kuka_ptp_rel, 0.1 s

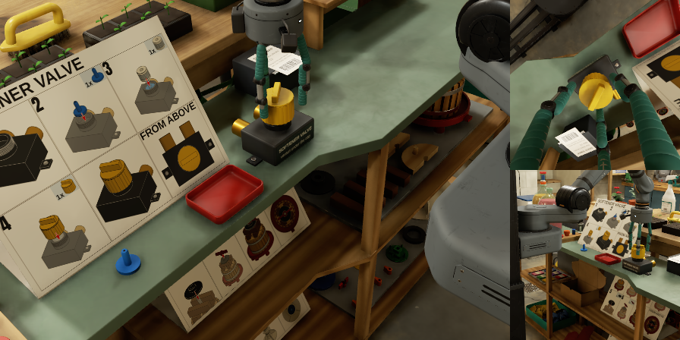R joints 30 -31 42 100 -12 45 -21, 585 -75 105, 0 0 -100, -17 99 0, 78. Torso joints 751. Base. Camera -39 615 712, 55 -54 -64, -74 -67 -6

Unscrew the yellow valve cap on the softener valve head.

PTP_REL {A1 -1.19, A2 1.63, A3 -0.19, A4 0.40, A5 0.22, A6 -0.32, A7 11.66}
